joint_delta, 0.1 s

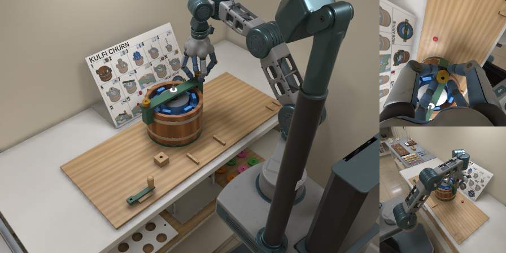R joints 61 -63 37 53 -69 90 -88, 563 -59 218, 1 0 -100, -94 35 -1, 38, tips 0 -28 158, 28 0 157, 0 29 157, -29 0 158. Torso joints 582. Base. Camera -372 686 1039, 59 -44 -68, -60 -80 0

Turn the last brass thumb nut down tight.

R492511494511508497499491t500506500i495500500m500490500r506500500 B500500500
